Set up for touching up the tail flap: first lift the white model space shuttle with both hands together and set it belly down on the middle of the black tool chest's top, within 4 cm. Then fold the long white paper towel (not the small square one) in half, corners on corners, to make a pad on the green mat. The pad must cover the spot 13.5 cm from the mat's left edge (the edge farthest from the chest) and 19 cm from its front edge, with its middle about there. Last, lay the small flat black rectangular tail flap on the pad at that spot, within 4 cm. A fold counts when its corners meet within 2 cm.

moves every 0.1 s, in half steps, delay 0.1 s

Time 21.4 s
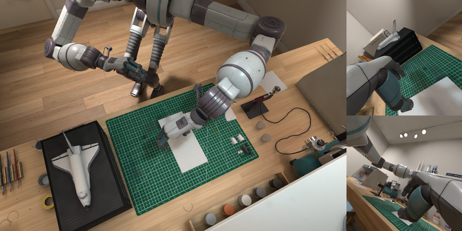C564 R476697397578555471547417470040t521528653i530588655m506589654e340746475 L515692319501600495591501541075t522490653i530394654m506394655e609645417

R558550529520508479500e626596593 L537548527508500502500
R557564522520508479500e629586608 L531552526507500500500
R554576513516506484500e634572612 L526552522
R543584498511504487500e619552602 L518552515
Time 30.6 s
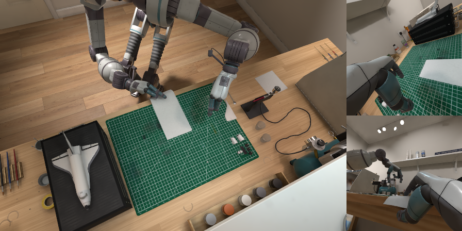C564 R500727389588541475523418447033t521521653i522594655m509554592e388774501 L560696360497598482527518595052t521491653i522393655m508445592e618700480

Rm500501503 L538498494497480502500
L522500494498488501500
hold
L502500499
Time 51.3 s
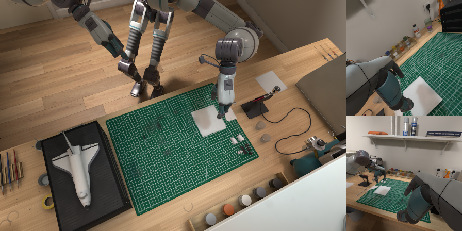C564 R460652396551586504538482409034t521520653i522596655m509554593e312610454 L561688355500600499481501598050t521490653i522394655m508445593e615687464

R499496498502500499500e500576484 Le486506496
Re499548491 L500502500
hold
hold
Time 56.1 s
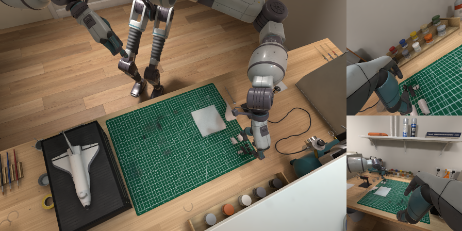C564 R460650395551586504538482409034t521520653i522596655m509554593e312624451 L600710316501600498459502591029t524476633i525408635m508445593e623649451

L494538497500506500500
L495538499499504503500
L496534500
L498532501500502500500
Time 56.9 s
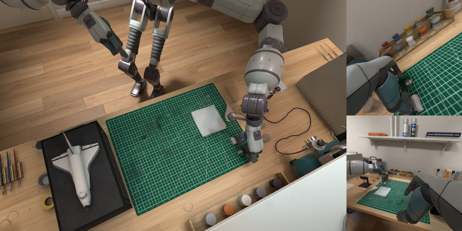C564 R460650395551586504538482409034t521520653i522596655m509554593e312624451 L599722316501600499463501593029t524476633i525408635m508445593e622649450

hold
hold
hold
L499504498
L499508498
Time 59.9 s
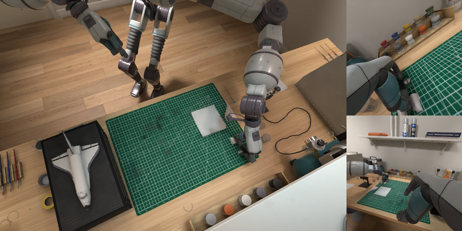C564 R460649395551586504538482409034t521520653i522596655m509554593e312624451 L599725315501600497463503593020t524470633i525414635m508445593e622649450

Lt500499499m500501496
Lt500497500i500503500m500500496
Lm500500496
L500504500m500500496
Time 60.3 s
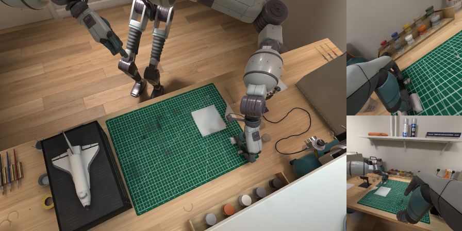C564 R460649395551586504538482409034t521520653i522596655m509554593e312624451 L598725315500600497463503593020t524471633i525414635m508446589e622649450

Lt501497499m500500496
hold
Li501504499m500500497
L500498500
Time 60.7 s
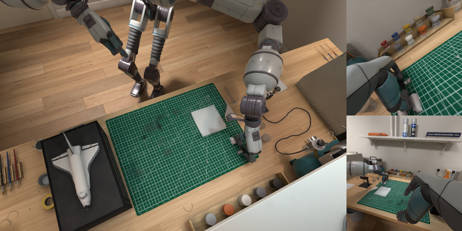C564 R460649395551586504538482409034t521520653i522596655m509554593e312624451 L599725315501600497463503593020t524470633i525414635m508446584e622649450

L500492500t500498499
L500486500i500503499
L500482500m500500501
L500474500m500500502
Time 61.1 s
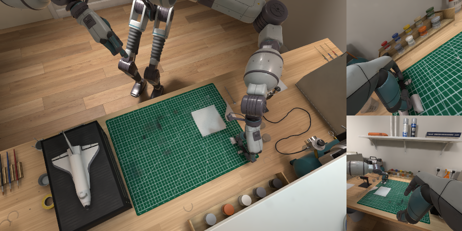C564 R460650395551586504538482409034t521520653i522596655m509554593e312624451 L599723315501600498463502593020t525470633i525414635m508446583e622649450

L500464500
L497452502
L492442507
L481444518
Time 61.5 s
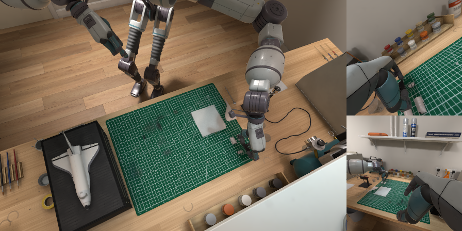C564 R460650395551586504538482409034t521520653i522596655m509554593e312624451 L598715316500600498463502593020t525470633i525414635m508446584e622651451

L459462537
L444482555e505520536
L432494567e505522541
L427500570e504522539
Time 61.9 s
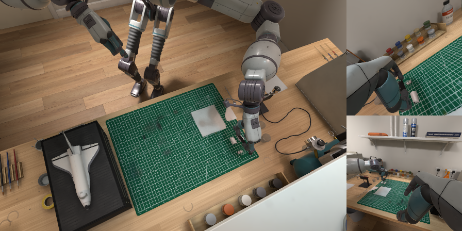C564 R460650395551586505538482409034t521520653i522596655m509554593e312624451 L590708324501600497463503593020t525470633i525414635m508446584e623654457

L426502571e503518533
L426502571
L427504573
L428504572
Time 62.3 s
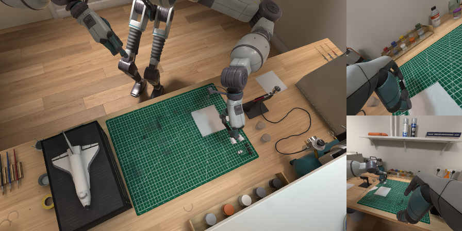C564 R460650395551586505538482409034t521520653i522596655m509554593e312624451 L575708339501600497463503593020t525470633i525414635m508446584e624659464

L431506568
L439516558e502504515
L455532542e501500509
L472548528e501498506
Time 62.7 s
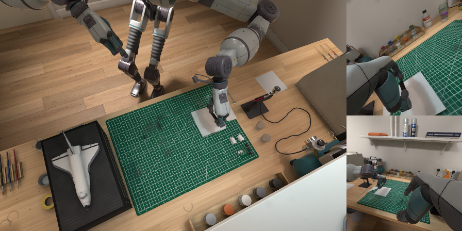C564 R460649395551586504538482409034t521520653i522596655m509554593e312624451 L562710352501600497463504593020t525470633i525414635m508446584e624662469

L487556514
L497554506
L500540500
L500528500
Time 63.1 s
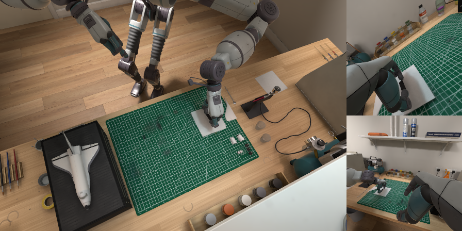C564 R460650395551586504538482409034t521520653i522596655m509554593e312624451 L560720354501600497463503593020t525470633i525414635m508446584e624662470

L500520500
L500516500
hold
hold
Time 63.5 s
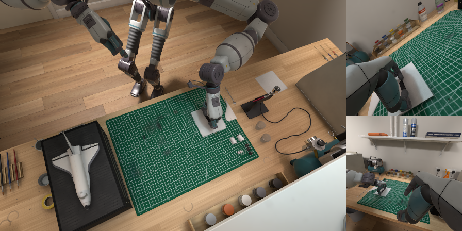C564 R460650395551586504538482409034t521520653i522596655m509554593e312624451 L560724354501600498463503593020t525470633i525414635m508446584e624662469

hold
Lm500500501
Lt499500500i500501500m500500502
Lt499503501i499497501m500500505
Lt499506501i499493501m500500507
Lt500506501i499492501m500500506
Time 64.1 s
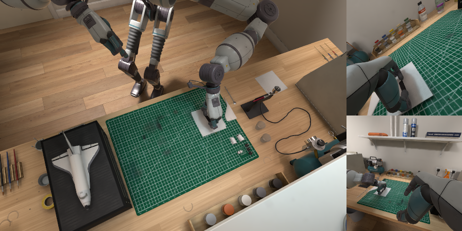C564 R460650395551586504538482409034t521520653i522596655m509554593e312624451 L560724354501600497463503593022t524472634i525413636m508446588e624662469

Lt500505501i499493501
Lt500504501
Li499497501
hold
Lt500502501
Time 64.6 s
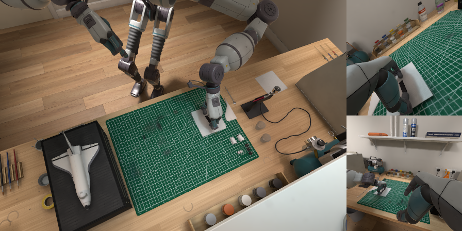C564 R460650395551586504538482409034t521520653i522596655m509554593e312624451 L560724354501600497463503593031t524478635i524406636m508446593e624662469

hold
L500490500
L500476500
L499460498t500500501i500501500e502494499
L499452498t500499500e502494499
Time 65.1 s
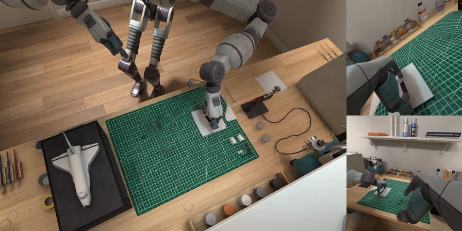C564 R460650395551586504538482409034t521520653i522596655m509554593e312624451 L560722354501600498463503593034t524479635i524404637m508446593e624663470

L500448500t500498499e501494497
L499446498i500501500
L499442498
L499436498
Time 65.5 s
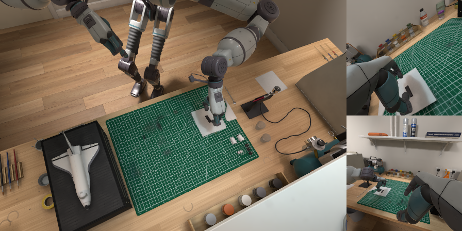C564 R460650395551586504538482409034t521520653i522596655m509554593e312624451 L560712354501600497463503593031t524477635i524406637m508446593e624662470

L500422500
L500406500e502486483
L499400498
L499408498
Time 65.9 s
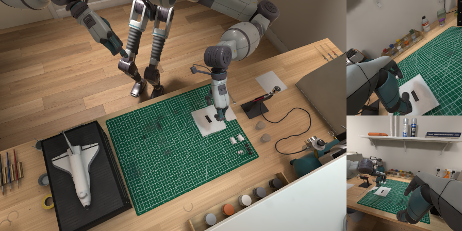C564 R460650395551586504538482409034t521520653i522596655m509554593e312624451 L560696354501600497463503593031t524477635i524406637m508446593e624661468

L501428497
L502450499
L502474499
hold
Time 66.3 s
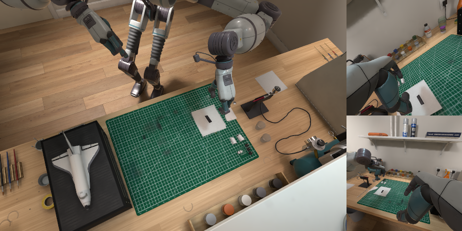C564 R460650395551586504538482409034t521520653i522596655m509554593e312624451 L560681354501600497463503593031t524477635i524406637m508446593e623659463

hold
hold
L500500500
hold
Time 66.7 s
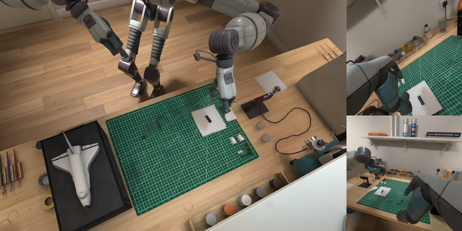C564 R460650395551586504538482409034t521520653i522596655m509554593e312624451 L560679354501600498463503593031t524477635i524406637m508446593e623659463

hold
hold
hold
hold
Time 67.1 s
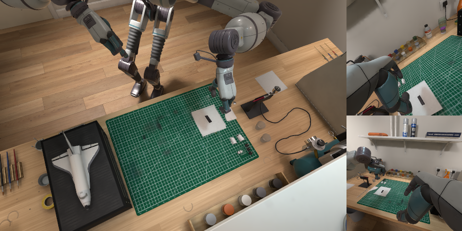C564 R460650395551586504538482409034t521520653i522596655m509554593e312624451 L560679354501600498463503593031t524477635i524406637m508446593e623659462

hold
hold
hold
hold
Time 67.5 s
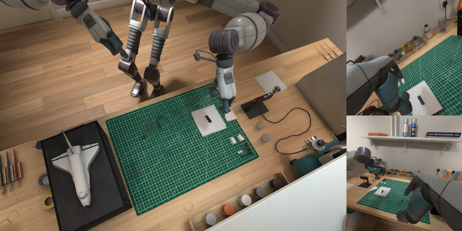C564 R460650395551586504538482409034t521520653i522596655m509554593e312624451 L560679354501600498463503593031t524477635i524406637m508446593e623659462

done
